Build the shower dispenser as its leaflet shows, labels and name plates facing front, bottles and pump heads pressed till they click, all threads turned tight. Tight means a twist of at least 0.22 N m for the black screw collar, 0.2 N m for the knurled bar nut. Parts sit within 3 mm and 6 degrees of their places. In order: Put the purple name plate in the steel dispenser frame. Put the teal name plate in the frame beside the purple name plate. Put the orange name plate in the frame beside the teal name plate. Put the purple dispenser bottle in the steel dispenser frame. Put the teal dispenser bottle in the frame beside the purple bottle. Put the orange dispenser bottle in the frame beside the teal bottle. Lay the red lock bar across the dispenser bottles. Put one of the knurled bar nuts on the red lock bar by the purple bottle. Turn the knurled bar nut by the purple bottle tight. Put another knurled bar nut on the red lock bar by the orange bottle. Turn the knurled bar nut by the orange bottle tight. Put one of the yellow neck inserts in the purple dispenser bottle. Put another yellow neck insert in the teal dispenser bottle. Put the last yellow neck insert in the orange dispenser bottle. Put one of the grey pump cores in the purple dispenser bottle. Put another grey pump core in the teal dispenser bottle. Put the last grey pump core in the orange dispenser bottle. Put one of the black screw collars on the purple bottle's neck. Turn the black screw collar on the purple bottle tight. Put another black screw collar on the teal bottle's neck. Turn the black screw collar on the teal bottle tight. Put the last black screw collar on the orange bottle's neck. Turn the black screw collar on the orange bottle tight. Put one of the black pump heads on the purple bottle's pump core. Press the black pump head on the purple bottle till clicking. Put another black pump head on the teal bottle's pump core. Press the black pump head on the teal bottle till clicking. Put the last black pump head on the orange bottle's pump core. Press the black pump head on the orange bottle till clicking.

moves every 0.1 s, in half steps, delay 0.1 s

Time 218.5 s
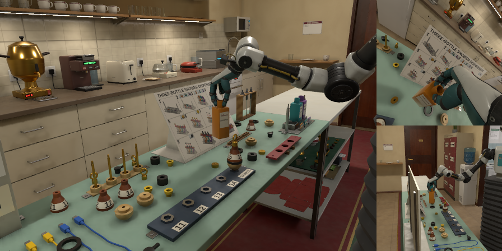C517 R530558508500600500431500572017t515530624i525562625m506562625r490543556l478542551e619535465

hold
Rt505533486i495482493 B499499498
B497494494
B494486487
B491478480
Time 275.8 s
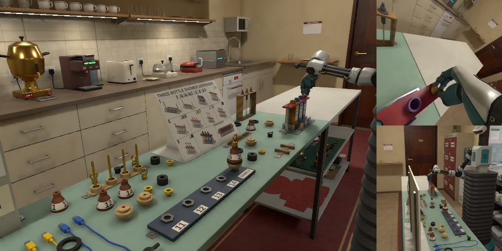C517 R663577631501600501508499600000t506548618i524564625m506559624r490542558l478542552e708542542

Rt506467506i500512500r500499506l501498506
Rt510470503r500500504l500499504
Rt507488501i499502500r500500502l500500502
Rt503500500l500500501
R502490498t499506500
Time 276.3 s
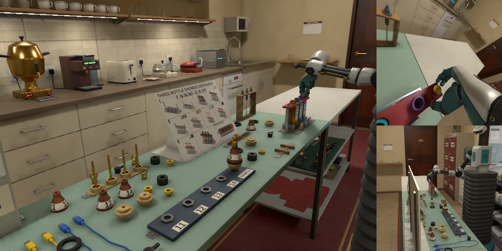C517 R662577631500600500507500600047t516513625i524576625m506575626r490540566l479539559e708542542

R502476498
R499460496
R499448496
R499444496
R500450498
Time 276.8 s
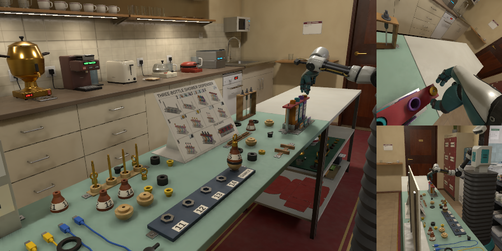C517 R662568630500600500507500600042t515518624i524576625m506575626r490540566l479539560e709541544

R500462498
R500478498
hold
hold
hold
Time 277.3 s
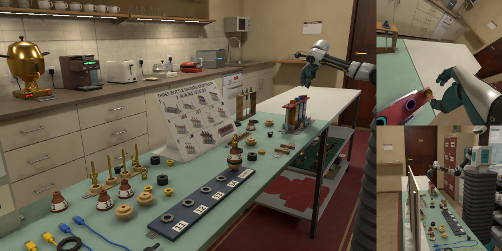C517 R662564631500600500507500600042t515518624i524576625m506575626r490540566l479539560e708540545

B500505502
B499514507
B498525512
B497536517
B496545522
B495553526
